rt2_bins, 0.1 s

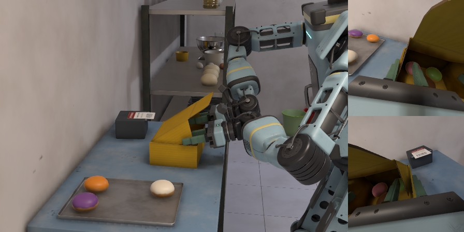R 494 21 94, 96 6 -27, 5 -100 -6, 34. L 481 204 93, 96 7 -25, 8 -100 3, 34. Base. Camera 276 1469 589, 18 -93 -31, -98 -19 0

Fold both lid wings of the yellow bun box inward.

0 127 132 128 128 128 128 177 128 125 128 128 128 128 175 128 128 128
